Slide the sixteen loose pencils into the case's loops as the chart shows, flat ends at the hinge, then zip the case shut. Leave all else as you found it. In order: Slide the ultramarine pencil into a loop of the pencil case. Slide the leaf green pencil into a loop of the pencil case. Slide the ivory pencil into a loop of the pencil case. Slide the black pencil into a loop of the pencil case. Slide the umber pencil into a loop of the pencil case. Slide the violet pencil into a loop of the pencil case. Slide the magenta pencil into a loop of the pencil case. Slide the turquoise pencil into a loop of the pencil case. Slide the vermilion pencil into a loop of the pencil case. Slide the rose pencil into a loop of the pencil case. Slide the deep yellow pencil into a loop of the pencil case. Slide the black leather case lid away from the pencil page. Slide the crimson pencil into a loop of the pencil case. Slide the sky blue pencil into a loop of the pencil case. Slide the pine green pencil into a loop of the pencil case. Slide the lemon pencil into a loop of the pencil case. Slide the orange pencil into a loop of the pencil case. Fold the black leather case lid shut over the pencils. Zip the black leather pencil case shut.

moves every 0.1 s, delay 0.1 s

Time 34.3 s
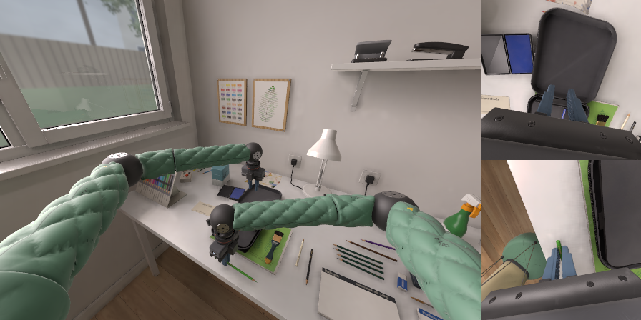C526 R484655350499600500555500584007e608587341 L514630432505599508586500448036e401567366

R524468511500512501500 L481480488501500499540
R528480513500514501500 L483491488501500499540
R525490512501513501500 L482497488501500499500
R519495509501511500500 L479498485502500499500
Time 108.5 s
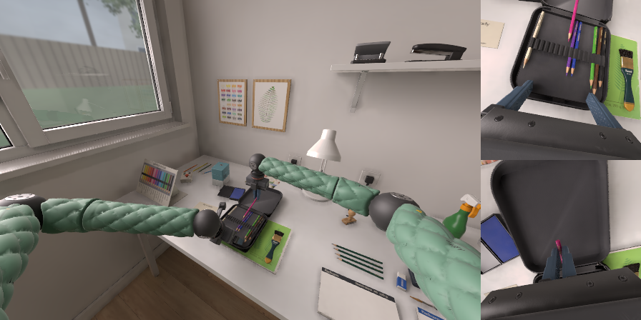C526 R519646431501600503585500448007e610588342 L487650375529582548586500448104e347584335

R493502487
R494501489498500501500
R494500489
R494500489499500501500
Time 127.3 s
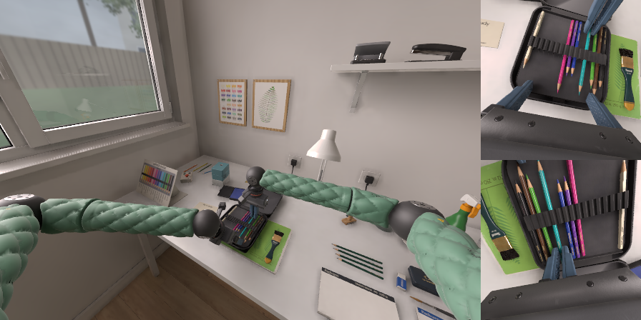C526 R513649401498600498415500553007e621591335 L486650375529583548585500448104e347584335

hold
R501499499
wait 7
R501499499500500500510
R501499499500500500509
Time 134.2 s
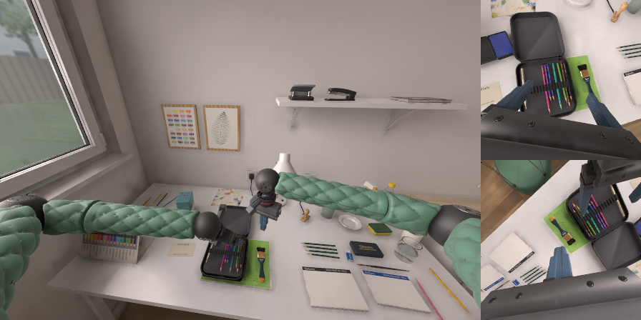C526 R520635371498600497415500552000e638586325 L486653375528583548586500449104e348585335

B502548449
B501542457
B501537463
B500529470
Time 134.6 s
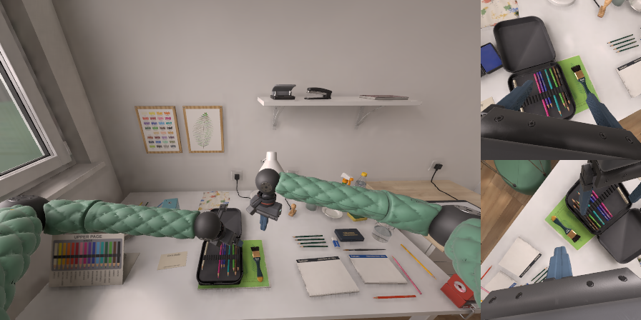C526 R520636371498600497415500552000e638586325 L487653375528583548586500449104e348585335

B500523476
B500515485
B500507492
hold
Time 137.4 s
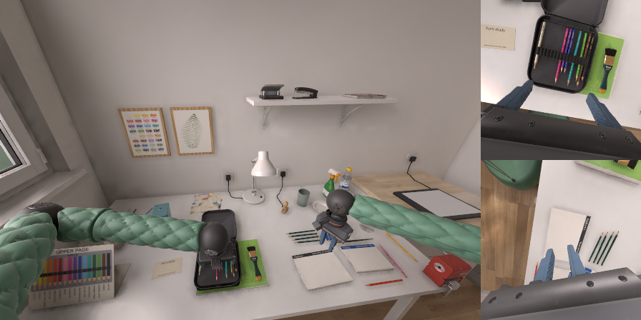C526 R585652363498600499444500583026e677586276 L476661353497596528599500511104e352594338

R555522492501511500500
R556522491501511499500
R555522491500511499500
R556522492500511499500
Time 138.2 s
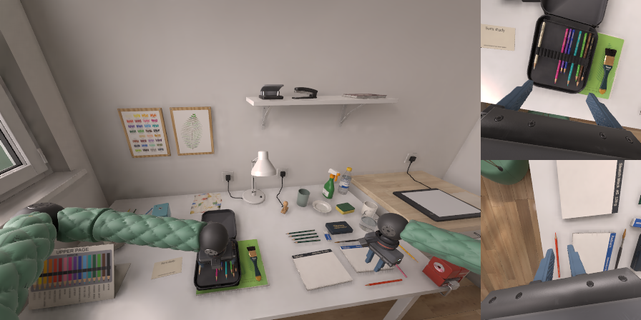C526 R633673356499600499473500596026e687583247 L475661354497596528599500511104e352594338

R542519493500509499500
R531515495500506499500
R518510498500504499500
R507506499
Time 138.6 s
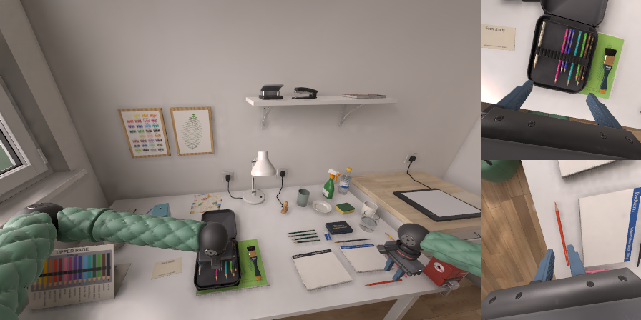C526 R651682354500600500486500599026e688582241 L475661354497596528599500511104e352594338

R502502499
hold
hold
hold
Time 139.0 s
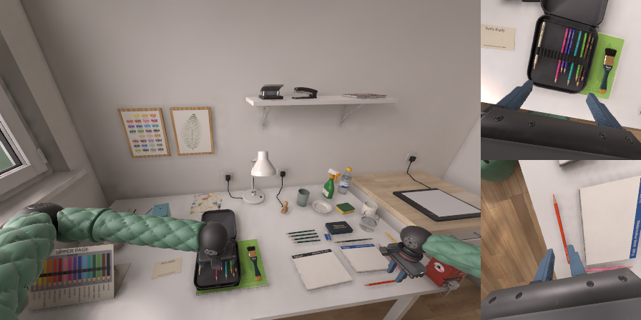C526 R654684353500600500487500599026e689582241 L475661354497596528599500511104e352594338

hold
R498498499
R497498500 L498499499
R497497500 L497499499
hold
R499498499 L499499499
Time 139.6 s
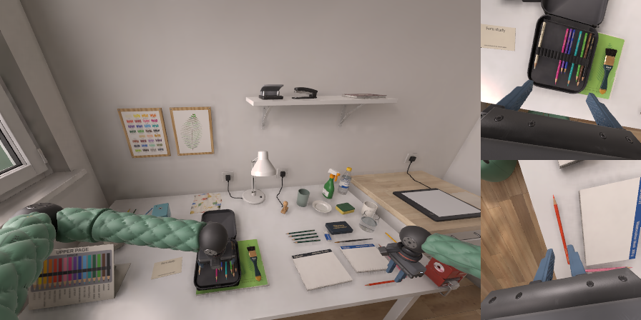C526 R653684354500600500487500599026e688582241 L475661354497596528599500511104e351594337

hold
R500499499
R505503501
R511508503
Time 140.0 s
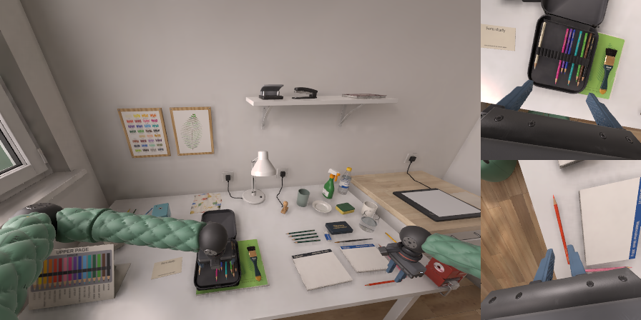C526 R653684354500600500487500599026e688582241 L475661354497596528599500511104e351594337

R520515505
R526520507
R521522505501500500500
R512521502
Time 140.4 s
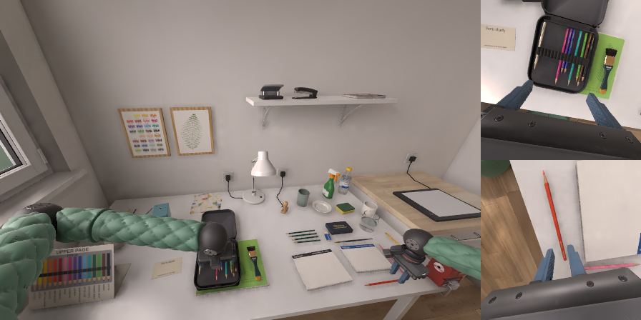C526 R663692356500600500487500599026e688585243 L475661354497596528599500511104e352594338

R505515501
R501507500500500500500
R499502499
hold
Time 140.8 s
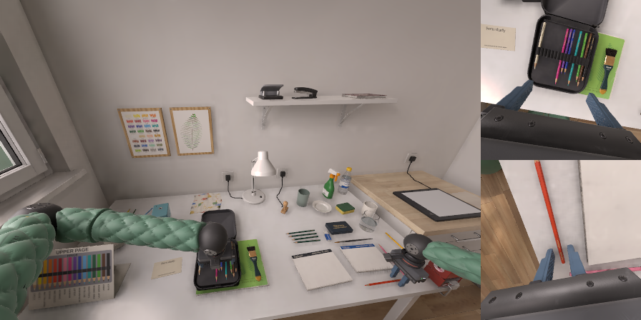C526 R665698357500600500487500599026e687587244 L475661354497596528599500511104e351594337

R499499499500500500474
hold
hold
hold
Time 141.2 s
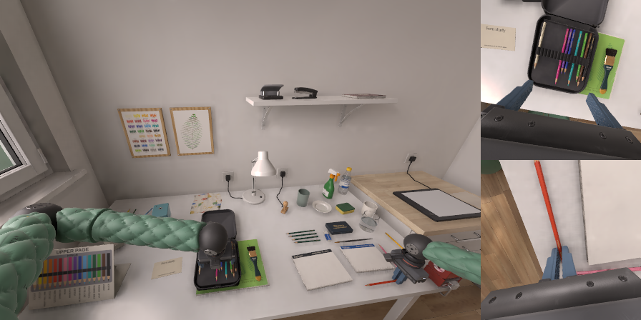C526 R665698357500600500487500599007e687588245 L475661354497596528599500511104e352594338

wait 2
R498490499 L498508500503500500500
R497480500e501493502 L498520500507500500500
R491468502500499500500 L497532500511500501500e506519498
R482463504500497499500 L496540500514500501500e508523497
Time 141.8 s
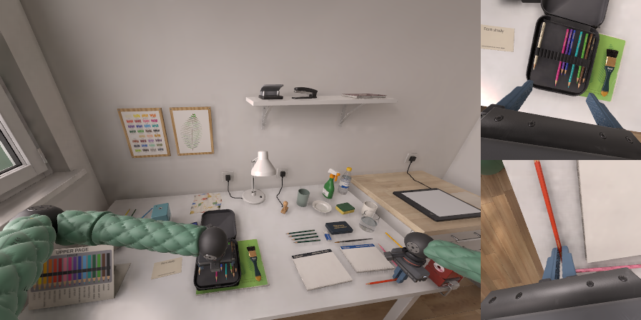C526 R664695357500600500487500599007e687586244 L474665354496595532599500511104e351596337

R467468509500493499500 L497541499515500501500e509526497
R453479513500490499500 L498537497513500501500e510526497
R443488516500488499500 L499529497510500501500e510521498
R441494517500487499500 L499518498507500501500
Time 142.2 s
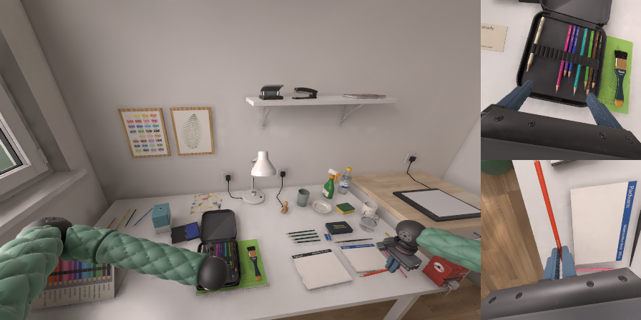C526 R652682361501600500478500598007e687584247 L474682354495586550599500511104e354606335

R440496516500487499500 L499509498
R439496516501487499500
R438495516501487500500
R437495517501487500500e480514544
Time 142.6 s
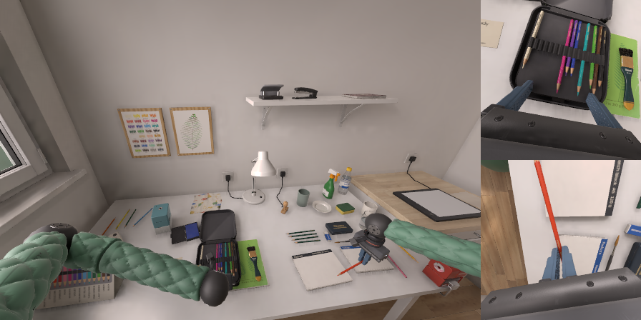C526 R627681368502600501460500592007e683589260 L474688353494583555599500511104e356611334

R439496517501487499500e477512547
R438496518501486499500
R440496517501487499500
R440496517501488499500
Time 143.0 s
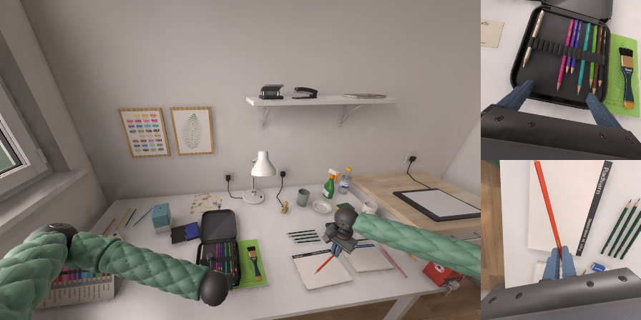C526 R600680376503600502442500582007e674594278 L474687353494583555599500511104e356610334

R439496516501487499500
R438496516501487499500e466508546
R437495517501487499500
R438495518501487499500
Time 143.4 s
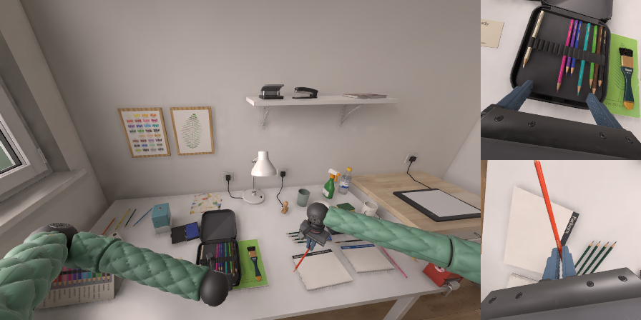C526 R575679383504600504428500569007e662598296 L474687353494583555599500511104e356610334

R440496517501487500500
R440496516501487500500
R440496516501487500500
R439496516502487500500e452504539
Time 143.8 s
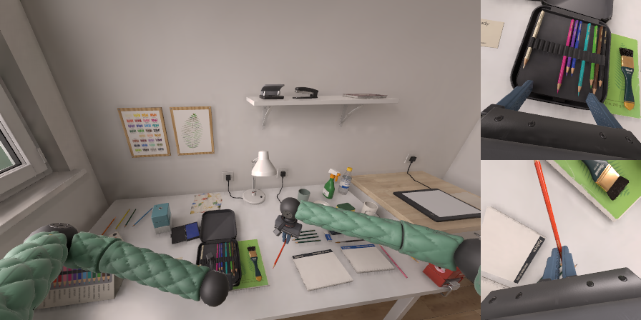C526 R549678391504600506416500554007e646601313 L474687353494583555599500511104e357610334

R440496517502487500500
R439495517502487500500
R440496516501487500500
R440496517502487500500
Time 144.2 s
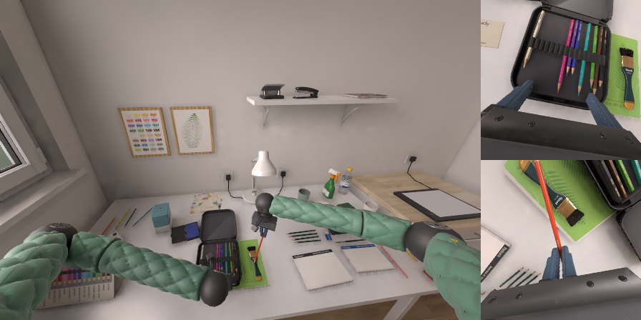C526 R523676399503600508407500537007e627602327 L475687352494583555599500511104e357610334

R441496517502487500500
R440496516502487500500e442497526
R439495517502487500500e439497524
R441495517502487500500
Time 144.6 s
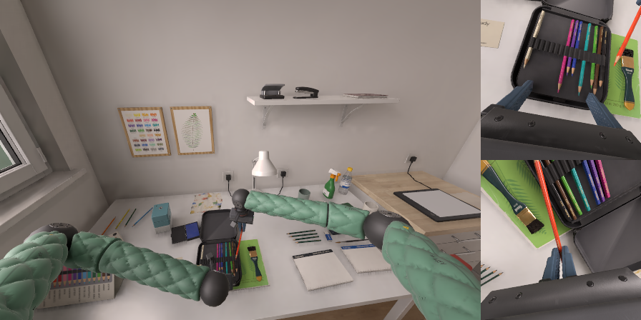C526 R497676406502599510402500518007e605602339 L475687352494583555599500511104e357610333

R440496516501487500500
R441497516501487500500
R449504513502489501500
R459511511502491501500
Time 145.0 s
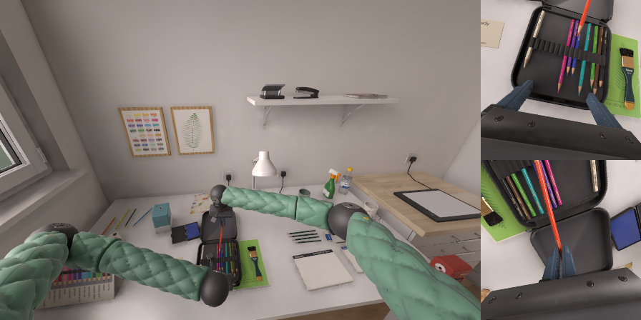C526 R471675414500599512400500499007e581601346 L475687352494583555599500511104e358610333

R477516506501495500500
R490516502501497500500
R498510500
R501503499
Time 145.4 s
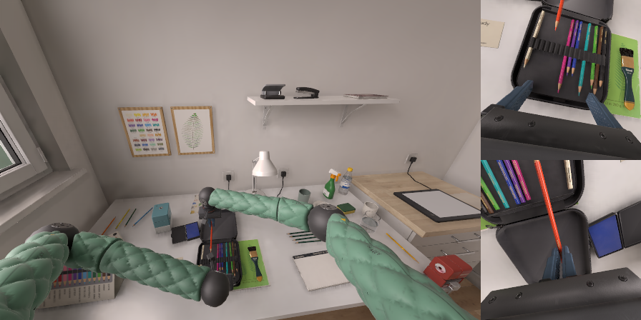C526 R459681417499599513401500489007e568604347 L476687352494583555599500511104e359611334

R501499499
hold
hold
hold
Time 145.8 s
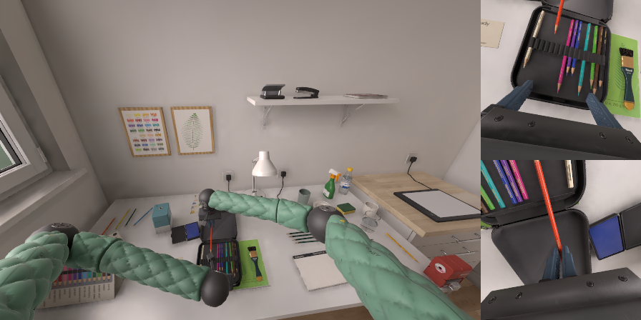C526 R459683418499599513401500489007e567605346 L475687352494583555599500511104e358611334

hold
hold
R502498498 L502499499
R503498498e495498501 L503499499
Re495499500
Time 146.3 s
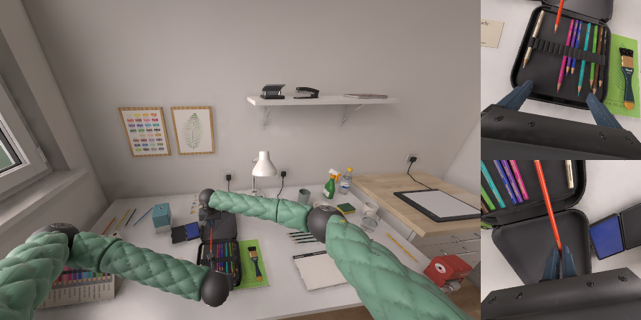C526 R459683417499599513401500489007e568605346 L476687352494583555599500511103e359611334

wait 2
R501498499
hold
L501502499
L501505499
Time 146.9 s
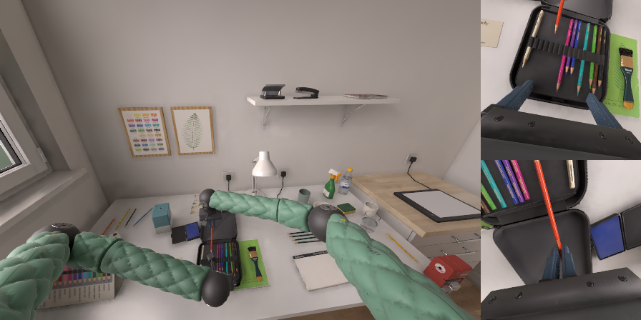C526 R460683417499599513401500489007e568604347 L476688352494583555599500511104e359611334

L501507499
L501508499
hold
hold
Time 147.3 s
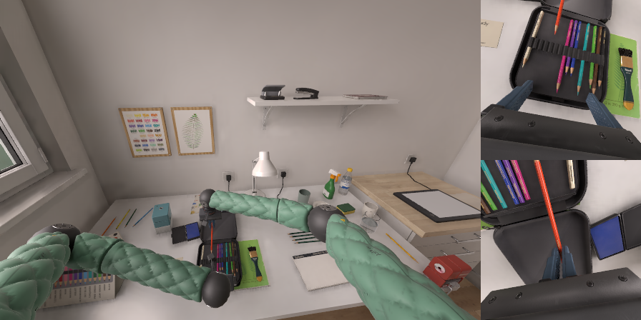C526 R460683418499599514401500489007e568604347 L476688353494582556599500511104e359612334

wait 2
R501499498
R501502494
R501504490499500500500
R502504486498500500500
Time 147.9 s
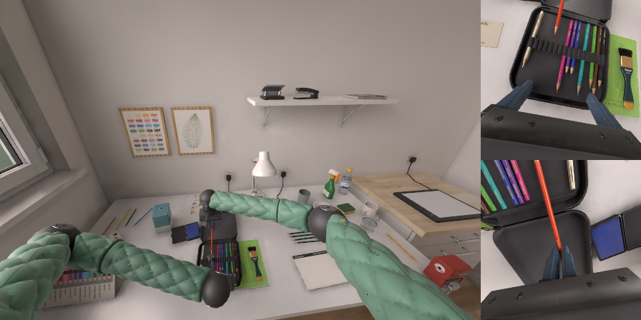C526 R460684417499599513401500489007e568605347 L476688353494582556599500511104e359612334

R503503484497500500500
R502502484497500500500
R502501486
R502501487498500500500
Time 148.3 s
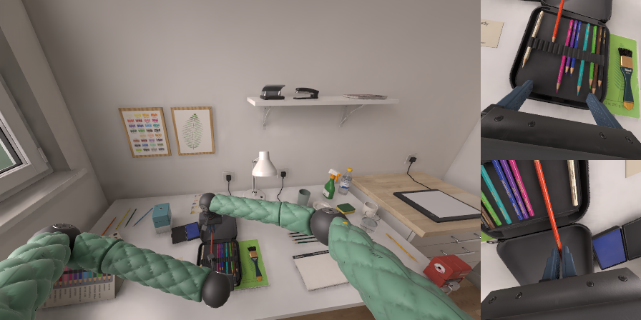C526 R460686411499599510401500489007e570607346 L476688353494582556599500511104e359612334

R502500487
R502499487
R502499486
R502500485499500500500
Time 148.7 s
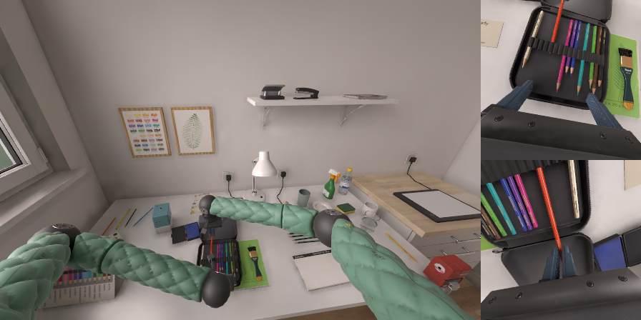C526 R461686407499600509401500489007e573608345 L476688353494583556599500511104e359612334

R502499485
R502499485
R502499486
R502499485
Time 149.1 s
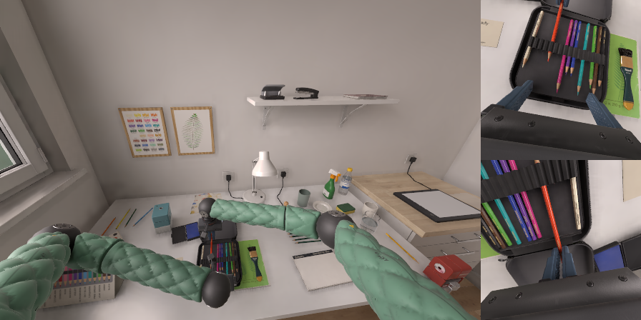C526 R461686402499600508401500489007e575609345 L476688353494583556599500511104e359612334

R502498486
R502499485
R502499485
R502499486
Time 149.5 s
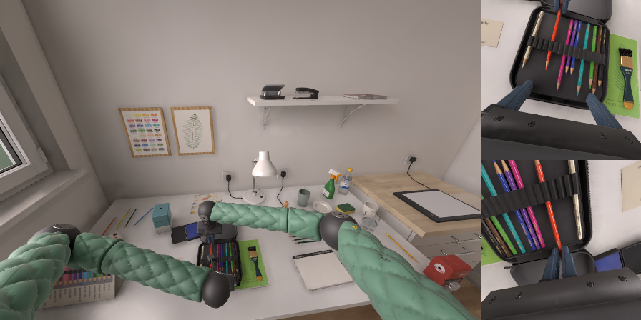C526 R462686396499600508401500489007e578610344 L476688353494583556599500512104e359612334

R502499486
R502499485499500500500
R501499485
R501499486
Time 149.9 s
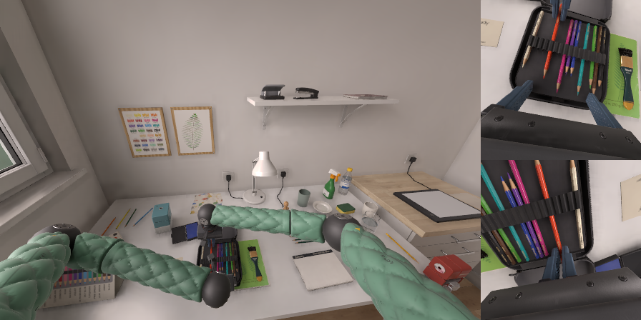C526 R462687392499600508401500489007e580610343 L476688353494583556599500512104e359612334

R502499487
hold
R501498496
hold
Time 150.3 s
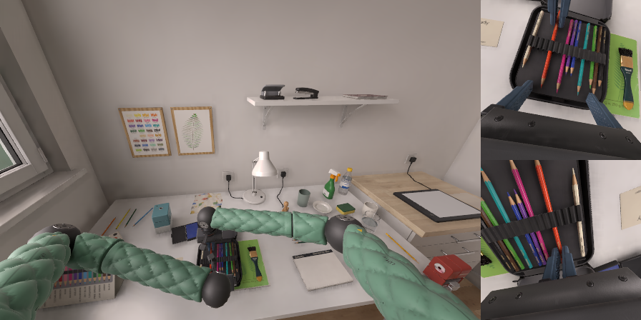C526 R463687388499600508401500489007e581611343 L476688353494583556599500512104e359612334

hold
R501498499
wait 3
R501499499
hold
hold
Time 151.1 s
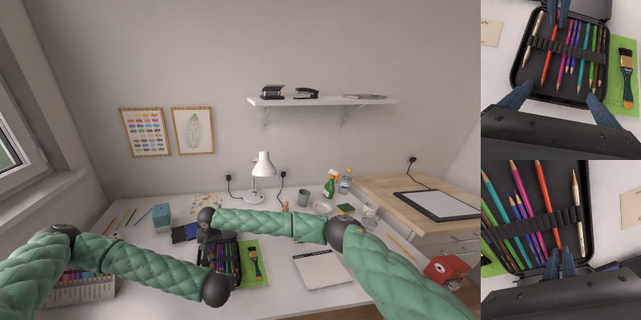C526 R463687388499600507401500489007e581612343 L476688353494583556599500512104e359612334

hold
R501497499500500500510
R501497499500500500509
hold
hold
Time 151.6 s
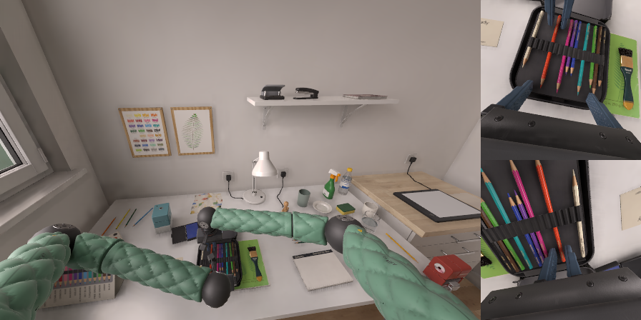C526 R463687387499600507401500489017e581611343 L476688353494583556599500512104e359612335

hold
R500492499
R501482499500500500510
R508475498
